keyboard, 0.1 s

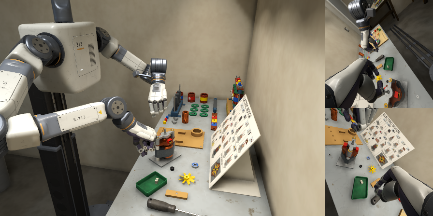R -68 466 680, -2 100 -1, 96 2 29, 0, tips 13 38 123, 19 48 125, 7 44 68, -10 41 61, -21 40 55. L -34 411 881, 7 100 -1, 11 0 99, 7, tips 18 -31 106, 18 -63 108, 6 -43 74, -10 -40 66, -21 -39 59. Base. Camera 644, 0 39 92, 100 1 0

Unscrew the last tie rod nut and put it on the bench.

L> d2 f15 s5 e5
